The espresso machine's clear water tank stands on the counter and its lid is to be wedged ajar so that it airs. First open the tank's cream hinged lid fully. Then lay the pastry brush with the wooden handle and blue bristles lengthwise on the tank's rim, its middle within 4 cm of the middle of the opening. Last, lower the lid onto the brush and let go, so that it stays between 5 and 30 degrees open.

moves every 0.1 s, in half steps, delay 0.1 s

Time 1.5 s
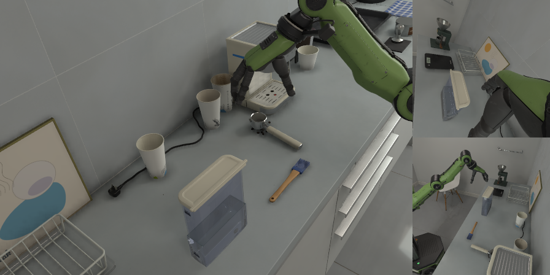C538 R519615426500600500400500491096t515488623i521606624m504606625r487607622e594614412

hold
Rm500498500
Ri498500500m500481499r500489501
Ri496500500m500456485r500458494
Ri495500500m502446462r502437467
Rm502461457r503451448
Ri498500500m502484471r502480459
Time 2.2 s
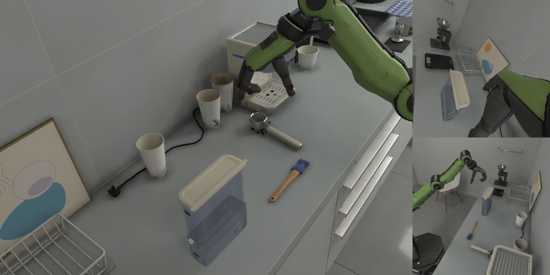C538 R519615426500600500400500491075t515488623i517605624m505552598r489548601e594614412

Rr501497481
Rm500499494r500499493
Rm500500495r500500495
R500496500
R500484500e500484500
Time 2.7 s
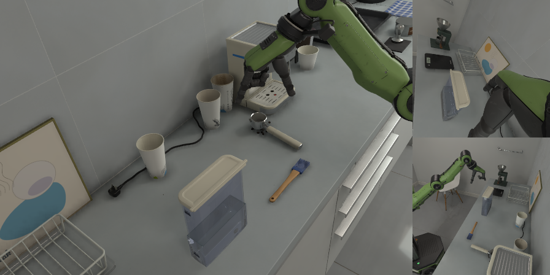C538 R519615426500600500400500491072t515488623i515606624m506544575r490540567e594614412

R500468500e500468500
R500454500e500454500
R501444498e502450499
R500440500e504448499
R498442499e502450499
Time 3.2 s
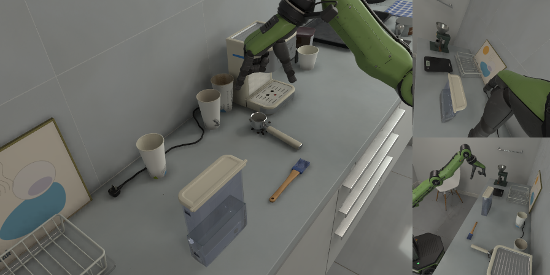C538 R520603426499600500400499491072t515488623i515606624m506544574r490540566e594603412

R498448499e502452501
R496452499e500454500
R498452501e500454500
R498452501e500454500
R498456501e500454500
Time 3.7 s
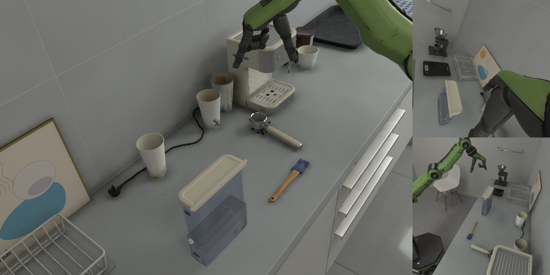C538 R520591426499600500400499491072t515488623i515606624m506544574r490540566e594591412

R498466499e498460501
R498480499e498476501
hold
hold
hold
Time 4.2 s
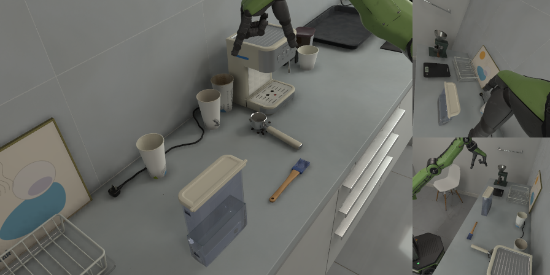C538 R519586426500600500400500491072t515488623i515606624m506544574r490540566e594585412

hold
R490508497504502501500
R478520496506504502500
R464538494509508505500
R458550493512510508500
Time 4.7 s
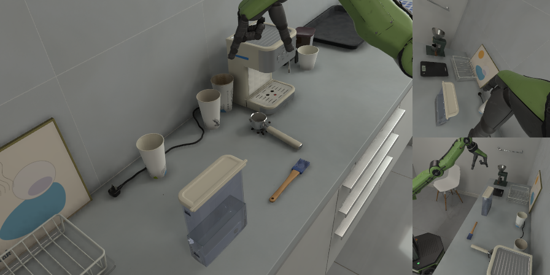C538 R517588425499600503400499493072t515488623i515606624m506544574r490540566e590589411

R461562489514510510500
R470566488513510512500
R481570486513510514500
R490574485512510516500
R499580481512508518500
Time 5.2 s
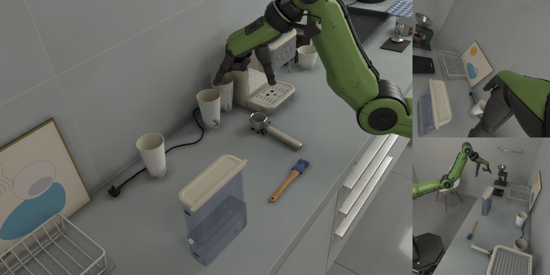C538 R508607423487598516401487502072t515488623i515606624m506544574r490540566e574624408

R508586479512508518500
R518592478510506517500
R529596479509506519500
R539600480509506519500
R547602482507504519500
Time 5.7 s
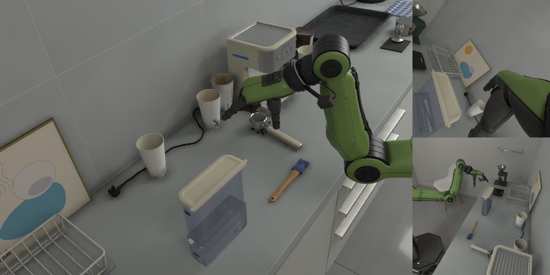C538 R513631418472592526405469506072t515488623i515606624m506544574r490540566e576661409

R553602481506504516500
R554600484504502516500
R551596489505502514500
R543592495504502509500
R527578501501502504500
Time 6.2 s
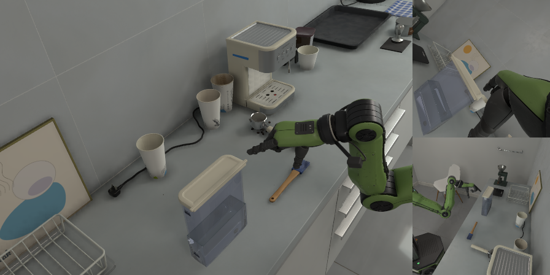C538 R525657415460586531410456506072t515488623i515606624m506544574r490540566e593691415

R509560507
R499534504
hold
hold
hold
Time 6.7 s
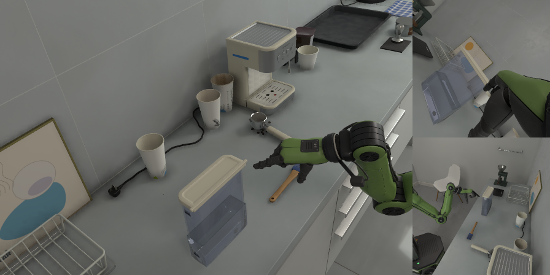C538 R526665415460586532411456507072t515488623i515606624m506544574r490540566e600696418

hold
hold
R490506506
R483512510499502498500
R480516513499504496500
R478512513
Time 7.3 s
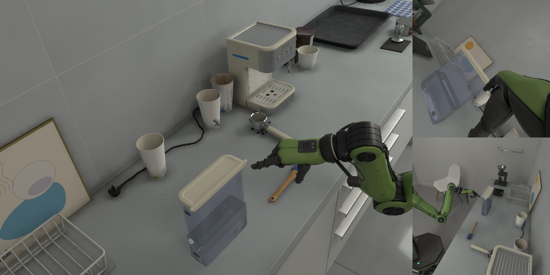C538 R524667417462587531410457508072t515488623i515606624m506544574r490540566e600696418

R480506513501502498500
R482498512500502500500
R490488508
R498484501501500502500
R501474498501500504500
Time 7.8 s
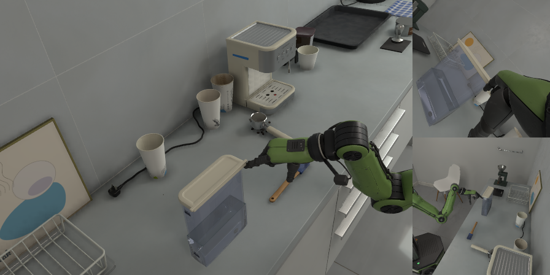C538 R520667419463587532410458510071t515488623i515605624m506544574r490540566e598695419

R501470496501498504500
R495466495i500502499
R488464497499498502500
R483466502499500502500
R480468505499500502500i500503499
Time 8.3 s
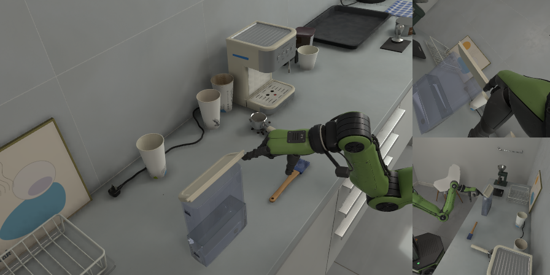C538 R519658419460586532411455509072t515488623i515605624m506544574r490540566e593689417

R477472508
R476474512500502500500
R477480515
R481484516500502500500
R486490513i500499500
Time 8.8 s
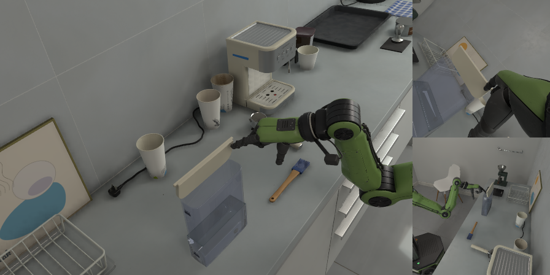C538 R513652421460586532411455510073t515488623i515607623m506544574r490540566e589684416

R489492509
hold
R497500503
Ri500499500
Ri500498500
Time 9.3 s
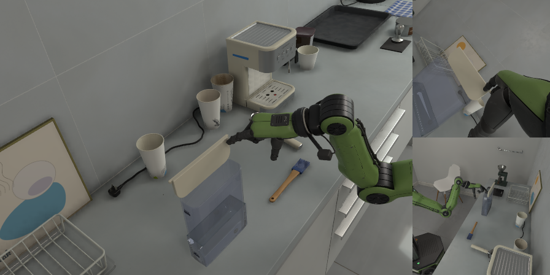C538 R511651423461586533411455510071t515488623i516605624m506544574r490540566e588682417

Ri500497501
Ri500497501
R499500502500500500500i499496501
Ri499496501
Ri500501500
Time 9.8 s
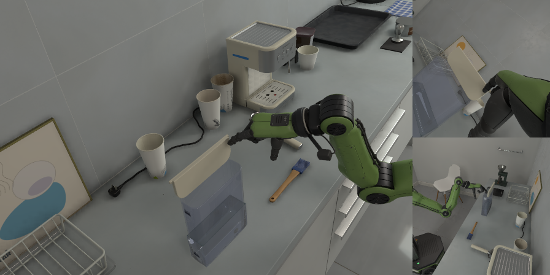C538 R511651423460586533411455510069t515488623i516600625m506544574r490540566e588682417

Ri500505499
Ri500507499
Ri500507498
Ri500505498
R500500500i500504498
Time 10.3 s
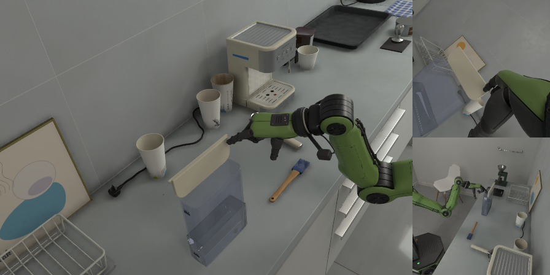C538 R511651423460586533411455510071t515488623i515604624m506544574r490540566e588682417

hold
Ri500501500
R506498493i500499501
R519494483498498499500i500497501
R534500482498500499500t500507502i499485503
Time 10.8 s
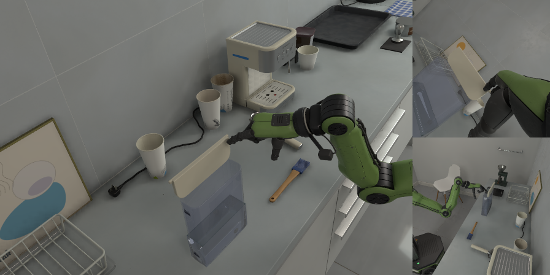C538 R513650422460586532411455510071t515488623i516604624m506544574r490540566e588682416

R544516498499504496500t500512502i500483502
R547540523501512490500t500511501i500486501
R547558548500518484500t500510499i500492499
R543568564501522482500t500509499i500492499
R539572569501526480500t500511500i500497500
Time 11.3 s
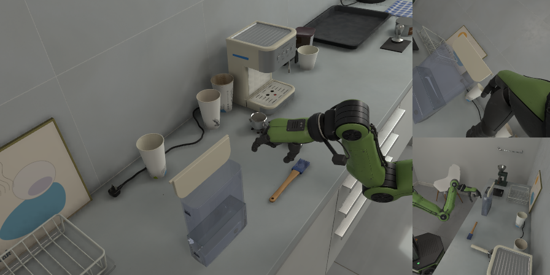C538 R524661429472589536409464520044t515504624i515583625m506544574r490540566e596688424

R539572571501526480500t500502500i500499500
R539572571501526480500t500510500i500490499m500500499r500501499
R538572573501526480500t500501500i500498500m501500500
R539574571501526480500t500504500i500499500m500500501
R541574569501526482500t500502500i500503500m500500501
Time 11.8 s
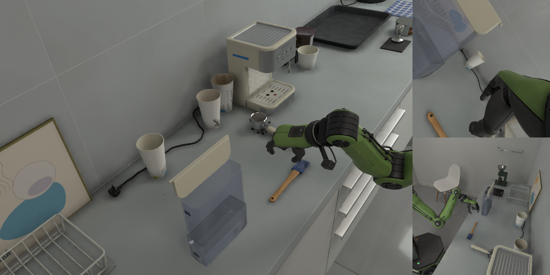C538 R534678446495591540410478539033t515512624i515577625m507544574r490541566e606690435

R541574569503526482500i500501500
R541572569503526482500t500501500
R539572569501526482500
R534566559500524484500
R524558540498518485500
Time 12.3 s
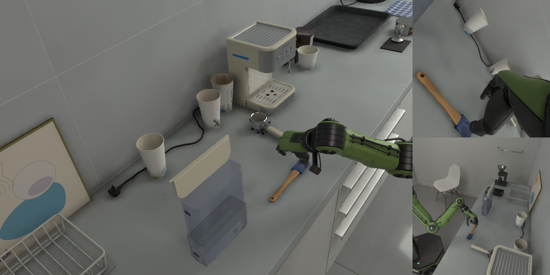C538 R546699465521589539421493560032t515514624i515579625m506544575r490541565e619691445

R515542523496512491500
hold
R501504502
hold
hold
R501516498
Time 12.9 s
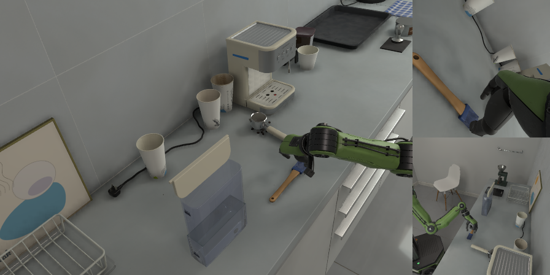C538 R548705468527589537424497565032t515514624i515579625m506544575r490541565e620692445

R501532498
R502540499498498499500
R502536501
R500528500
R498520499498500499500
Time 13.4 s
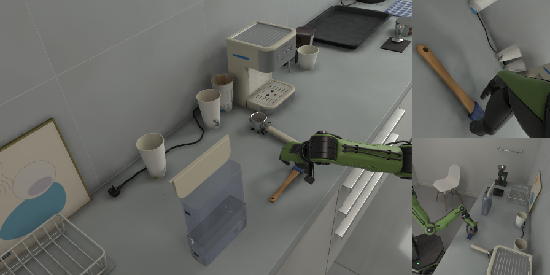C538 R549713468527589536423498564032t515514624i515579625m506544575r490541565e623694445

hold
hold
R500502500
Rt501505500i500495500
hold
Ri500495500
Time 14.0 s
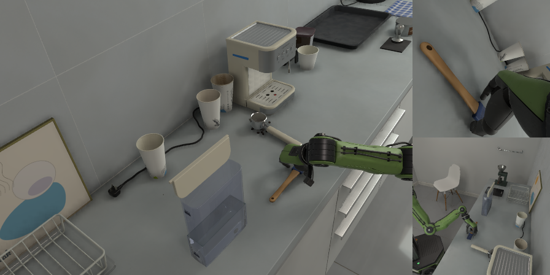C538 R548714467527589535423498564028t514516624i515576625m506544575r490541565e623695444

Rt501505500i500495500
Ri500495500
Rt501505500i500495500
Rt501505500i500495500
Rt501505500i500495500
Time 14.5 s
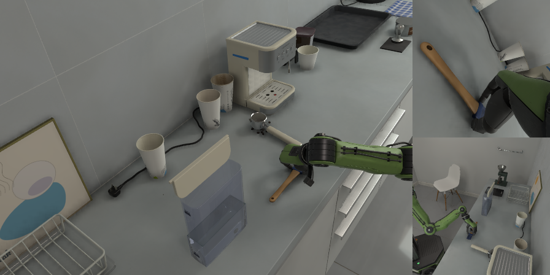C538 R548714467527589535423498564022t514520625i515569626m506544575r490541565e623695444

Rt501502500i499500500
Rt502510498i501491498m500500498
Rt503520495i503481494m500500497r500500497
Rt503527492i504475491m500500497
Rm500500497r500500497
Rt503526493i503475491m500500497r500500497
Rt503523494i503478493m500500497
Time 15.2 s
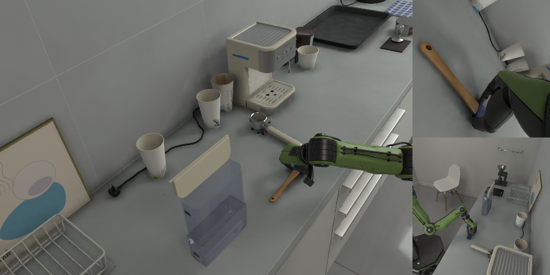C538 R548714468527589535423498564018t514522624i515567625m506544571r490541562e623695444

Rt503515497i503485496m500500497r500500497
Rt503517496i503483495m500500497r500501497
R500492500t502512498i502488497m500500497
R500476500502500499500t502515497i502485496m500500497r500501498
R498454491503500503500t501513498i501487497m500500497r500501498
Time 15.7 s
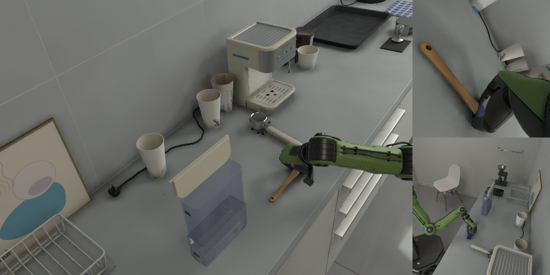C538 R548712468528589536423498564019t514522624i516567625m507544565r490542557e623694444

R498436479503500511500i501488497m500501498
R490424462501496519500m500501498r500501499
R479418447497492524500
R469420433495488526500
R463422430491486525500
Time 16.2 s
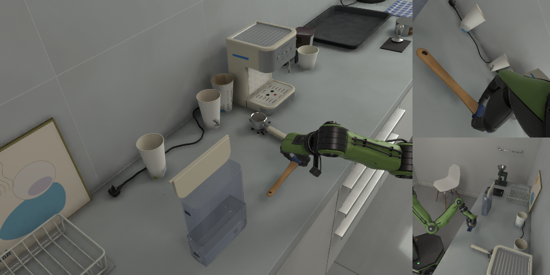C538 R545696459513592536422487561020t514522625i515567625m507545562r490543556e619692444

R459424429489484524500
R458424428489486524500
R457424430487486525500
R456424434485488525500
R455422438483492524500
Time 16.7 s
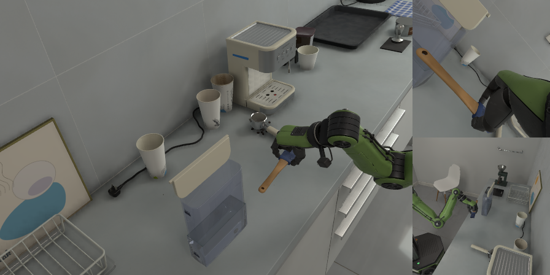C538 R533676441488596527419475552020t514522625i515567625m507545562r490543556e606691435

R454420440479494525500
R451418443477498525500
R450418447473500524500
R446424454469504521500
R445432460467506516500t501515496i503485496
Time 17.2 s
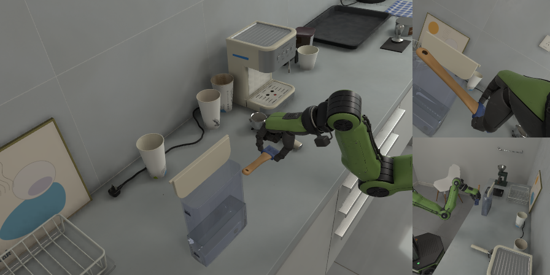C538 R518653424466594504424470558020t514522625i515567625m507545562r490543556e588680420

R443444466466508511500t501518496i503482495
R444456470467510507500t501520495i503480494
R449472476470510504500t502523494i503478492
R457486482477508500500t503525493i503475491
R470496488486504498500t503526492
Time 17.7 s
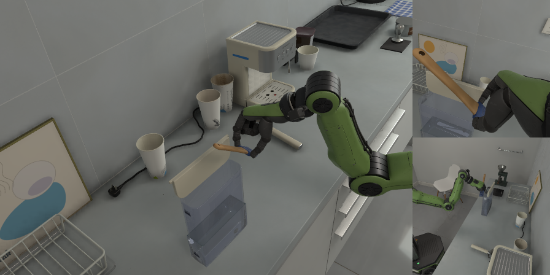C538 R505644416461590482430484570019t513522624i515567625m507545562r490543556e579668411

R487500494t503519495i503482494
Rt502512497i502488497
R501500498499500502500t502512498
hold
hold
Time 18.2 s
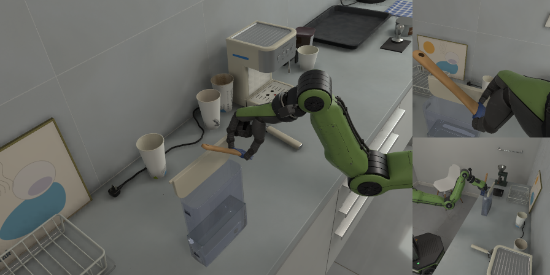C538 R503644416461590480431486571020t513521624i515567625m507545562r490543556e578667411

R498512501
R497522503500502500500
R497530503
R498528501499502502500
R496524499
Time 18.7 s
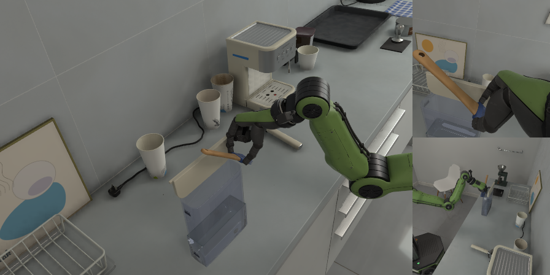C538 R502649416460590480432486572020t513521624i515567625m507545562r490543556e580671411

R497516497
R497512495
R496510493
R494510492498500501500
R493510494
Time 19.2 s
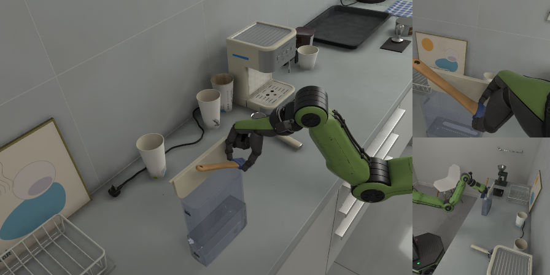C538 R501652415460589480432485572020t513521624i515567625m507545562r490543556e581673411

R495510495
R495512495
R495512495t503514497i502489497
R495512495
R497510495499500502500
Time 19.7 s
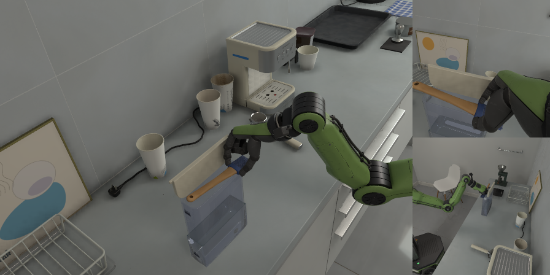C538 R500655414459589479432486572018t514523624i516566625m507545562r490543556e581675410

R497512497
Rt502511498i501488497
hold
hold
hold
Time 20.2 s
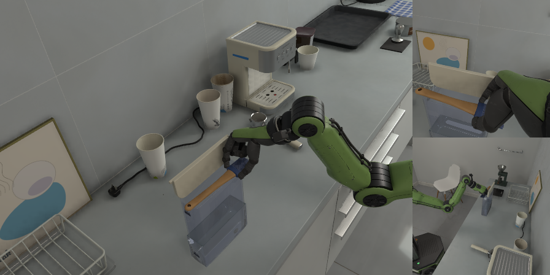C538 R499657414459588478432486572019t514522624i515568625m507545562r490543556e582676410

Rt501506499i501493499
R501502498t500501500i500499500
Rt500499500i500501500
Rt500497500i500502500
Rt500496500i500503500
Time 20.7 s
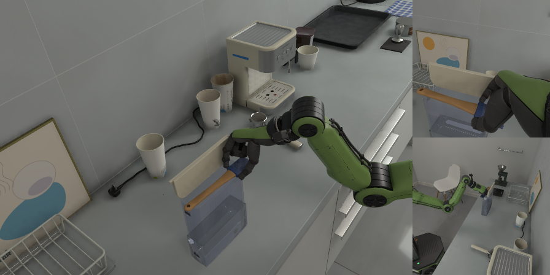C538 R499657414459588478432486572022t514521624i515571626m507545562r490543556e582676410

Rt500496500
Rt500498500
Ri500502500m500499505r500498504
Rt500501500m500499506r500497506
Rm500500506r500497507
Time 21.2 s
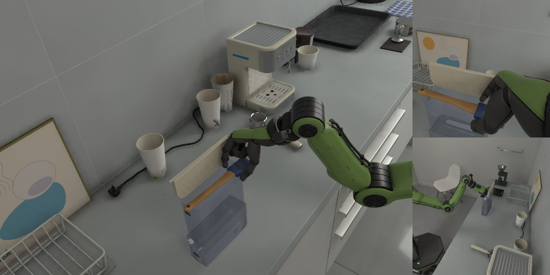C538 R499657413459588478432486572026t514518624i515574626m507544566r490541559e582676410

R500492500m500500506r500499506
R502482499m500500505
R503468497m500500504
R505456495500498500500r500500501
R505442495
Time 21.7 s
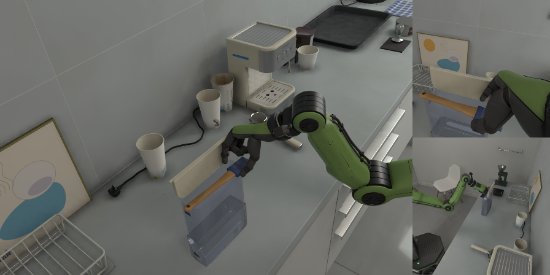C538 R500651413459588478431486571026t514518624i515575626m507544574r490540565e580672409

R505432495499498502500
R494436507
R473452524501500504500
R459480536499502502500
R458508538501504498500
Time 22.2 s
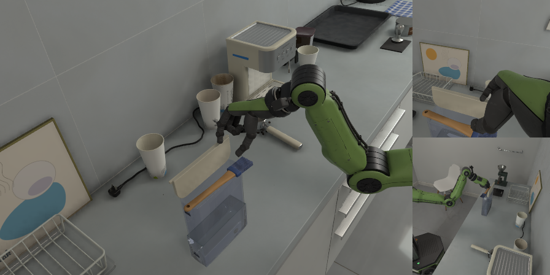C538 R496638417457588478431485571026t514518624i515575626m507544574r490540566e576660410

R469518529501502496500
hold
R498502501
hold
hold
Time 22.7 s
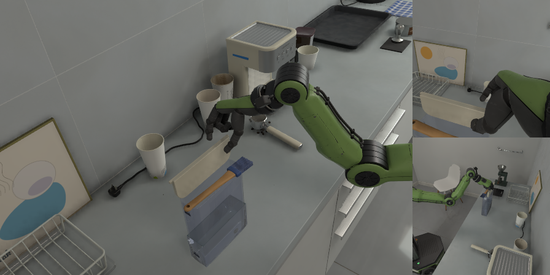C538 R492640420459588478432485571026t514518624i515575626m507544574r490540566e576659411

R499516502500502500500
R502528501499502502500
R511528491
R519516483
R527510476499500502500
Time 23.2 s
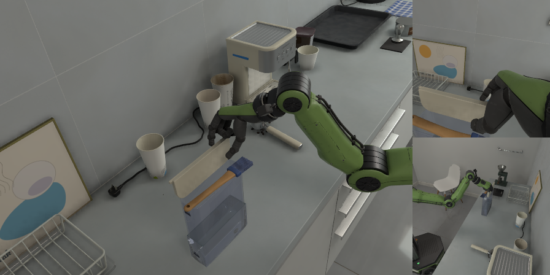C538 R493645419457588479433485572026t514518624i515575626m507544574r490540566e577663411

R528506473499498502500
R528508473499498502500i500500499
R525512476499498502500
R525518478
R520516481
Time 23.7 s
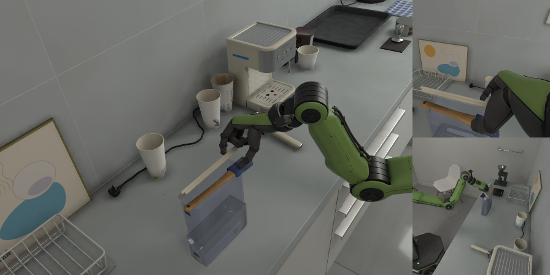C538 R500648413456587478432484572026t514518624i515575625m507544574r490540566e580672409

R514514487
R507512491499500498500
R504510495499500496500
R504508495
R504508495501498496500
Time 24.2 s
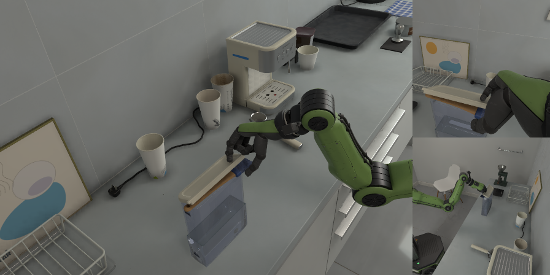C538 R503651411457588477432485571026t514518624i515575625m507544574r490540566e581675409

R504508495
R502506499499500498500
hold
Rt501500500i500498501
hold
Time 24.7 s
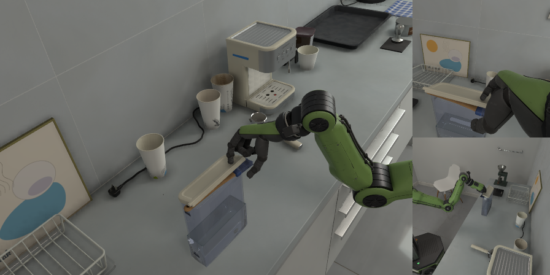C538 R503652410458588477431486571027t515518624i515577625m507544574r490540566e581675409

R498504499i500497500
R498500499
R498494499t500496500i500502500
R498478499500500500500t500487500i499512500
R500458500501498504500t500485500i500516500
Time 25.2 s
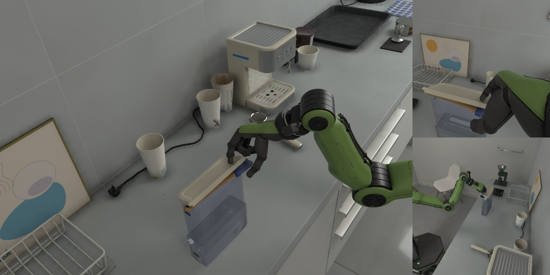C538 R503651410459588477431487571029t515516624i515577626m507544574r490540566e581674408

R506438500501498511500i500511499
R517424498504498516500
R535420499505498518500
R548424501506500516500
R548436501505500512500
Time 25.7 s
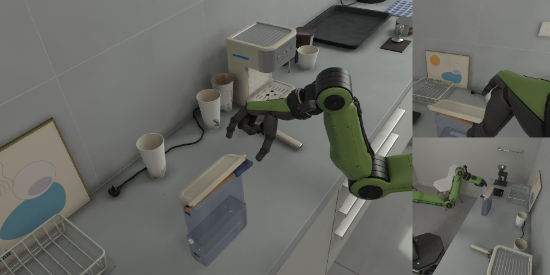C538 R509632410448583479432475570050t515503624i515591625m507544574r490540566e578667409

R537450500504500509500
R521472500502500507500
hold
hold
hold
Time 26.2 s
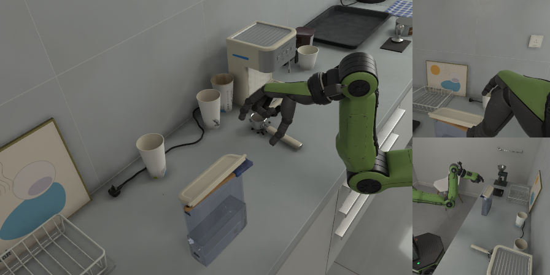C538 R514625411444581481434471569050t515503624i515591625m507544574r490540566e577664410

hold
hold
hold
hold
hold
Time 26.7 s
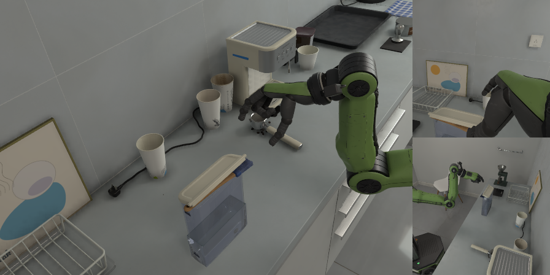C538 R514625411444581481434471569050t515503624i515591625m507544574r490540566e577664410

hold
hold
hold
hold
hold
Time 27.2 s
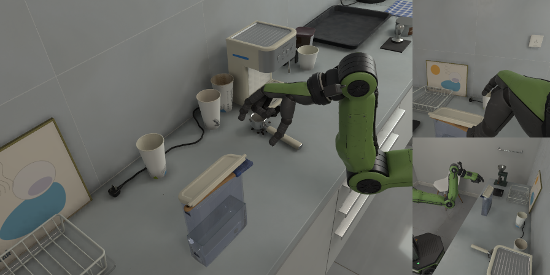C538 R514625411444581481434471569050t515503624i515591625m507544574r490540566e577664410

done
